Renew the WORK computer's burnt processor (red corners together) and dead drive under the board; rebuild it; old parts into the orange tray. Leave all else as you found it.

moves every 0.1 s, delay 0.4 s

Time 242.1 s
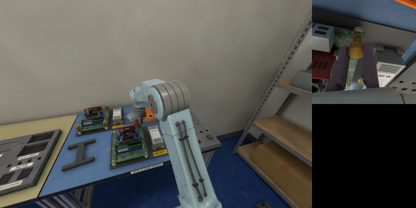C532 R473620382499600500578501563022e505538314

hold
hold
hold
R500500501500492500500
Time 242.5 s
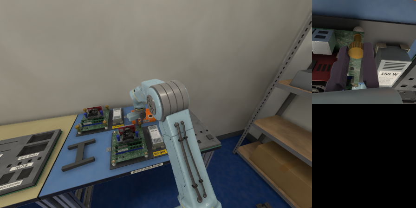C532 R473620382499600500583501556022e505538314

R500500503500481500500e507501506
R499500504500467500500
R497500504500455500500
R494500503500447500500
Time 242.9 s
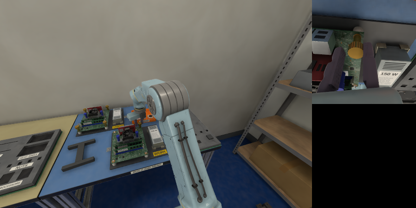C532 R473620382499600500582501557030e505538314

R494501502500444500500
R494501500500443500500
R493500499500444500500
R493500498500444500500e510503508
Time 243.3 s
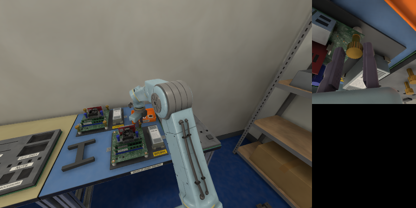C532 R472620384499600500540500592030e508539317

R494500496500444500500e511502507
R496500495500444500500e510501505
R496500494500443500500e510501504
R498500494500444500500e511501504
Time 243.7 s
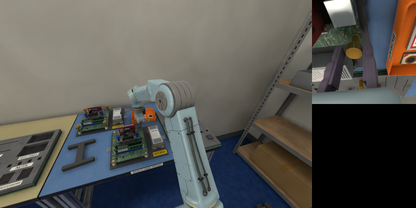C532 R469620384499600500456499590030e511540320

R499500493500443500500e512500504
R501500493500445500500e512500503
R502500494500446500500e512500503
R503500494501446500500e513501503
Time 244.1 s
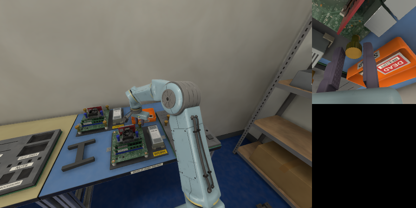C532 R467620381499600500403499525030e516540323

R504500495501446500500e514501504
R505500496500446500500
R506500497500446500500
R506500498500447500500
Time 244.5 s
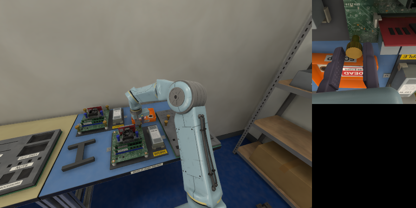C532 R468620378499600500417499444030e521541324

R507500500500448500500
R507501502500448500500
R506500502500449500500e515508510
R505500503500449500500
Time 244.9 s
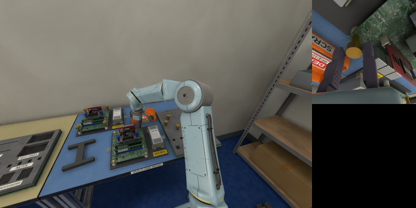C532 R470620377500600500483500401030e527541326

R505500505500450500500
R503500505500450500500
R502500505500450500500e516516517
R501501505500448500500e525530528
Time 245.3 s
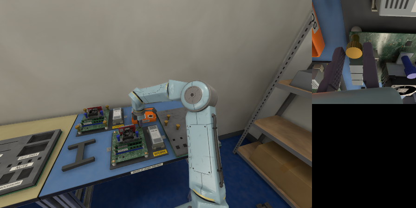C532 R473620377500600500558500419030e533544329

R501501507500452500500e524536531
R498500505500461500500e512526521
R496499502500474500470e502511509
Re499503502
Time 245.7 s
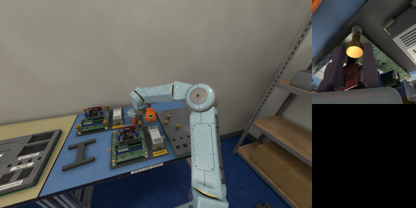C532 R474620380500600500598500482030e539549335

R499500500499498500500
hold
R499500500500500500500
hold
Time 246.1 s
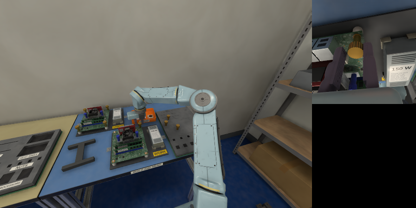C532 R473620381500600500595500532025e545559344

hold
hold
R500500499500512500500
R500500498500525500500
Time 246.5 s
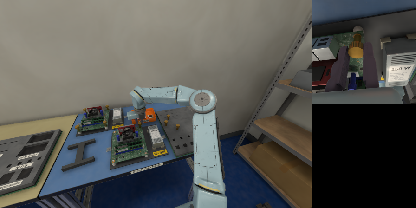C532 R473620381500600500594500533022e545559344

R500501496500539500500e488478483
R499501495500549500500e475463469
R499501495500553500500e474468471
R498500496500552499500e482482481
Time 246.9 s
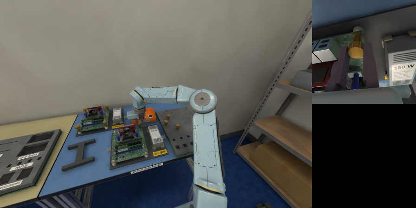C532 R473620381500600500598500521022e545559343

R497500496500550499500e487490489
R496500497500549499500e488492491
R496500498500550499500e487493492
R495500499500551499500e487494493
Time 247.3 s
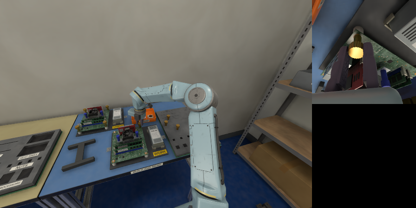C532 R473620379499600500587501450022e537548334

R495500499500553499500
R495500500500552500500
R495500501499552500500
R495500502499553500500
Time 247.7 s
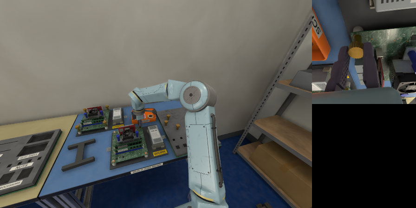C532 R471620378499600500528501404022e532544329

R496500503500553500500
R497500504500554500500
R497500505499554500500e489500498
R498500505499555500500e490501499
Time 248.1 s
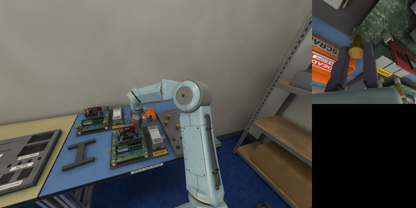C532 R469620378499600501451500413022e526541326

R499500505500551500500
R500500504500540500500
R500500503500529500500
R500500502500520500500
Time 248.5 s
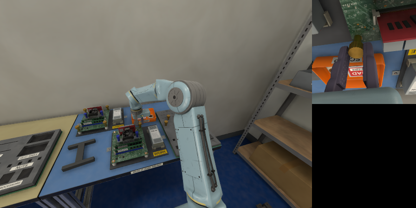C532 R468620380500600500403500477022e520540324

R500500502500514500500
R500500500500494500500
hold
hold
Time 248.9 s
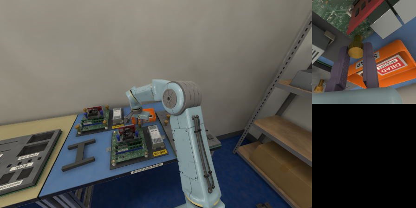C532 R468620381500600500405500531022e516540323

hold
hold
R500500500500499500510
hold
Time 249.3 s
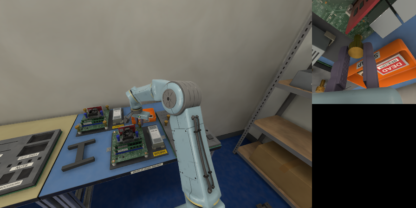C532 R468620381500600500404500530022e516540322

hold
hold
hold
hold
R499499500
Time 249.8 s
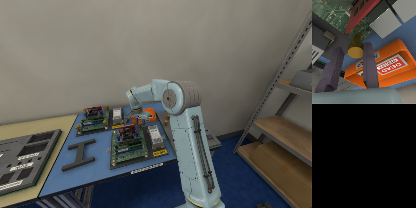C532 R468620381500600500404500529032e516540322

R498496500
R498488500
R501480501500498500500
R510478503500488500500
R519480507500477500500
R527487510500467500500
R533493512500460500500
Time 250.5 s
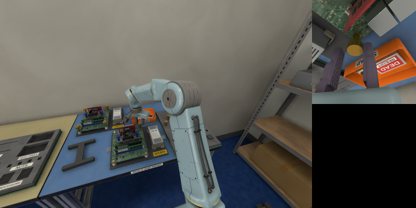C532 R467618381500600500404500529032e516540322

R535496512500457500500
R535498512500457500500
R535500512500457500500e526503506
R535502511500457500500
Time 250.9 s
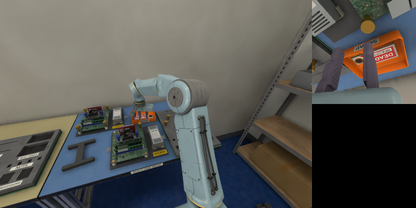C532 R475609384500600500400500497032e521538320

R536502512500457500500
R534503512500457500500
R535505512500456500500e528508507
R537507512500455500500e531510509
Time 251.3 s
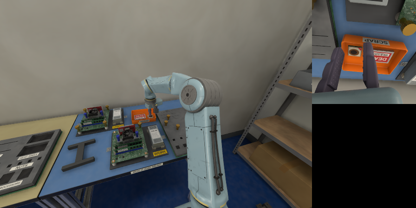C532 R490608389500600500422500438032e532538322

R536509513500456500500e528510508
R529511510500464500500e522510507
R520513507500475500500
R510509503500486500500
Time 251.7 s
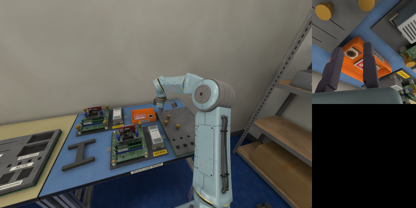C532 R506610395500600500478500403032e543541325

R504504501
hold
R500500500
hold
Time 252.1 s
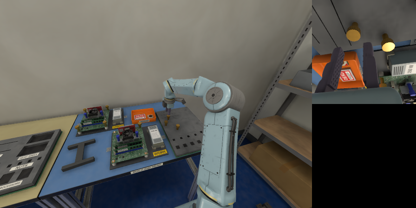C532 R519615399500600500531500405032e553545328

R500504500
R500509501500501500500
R500513501
R500514500
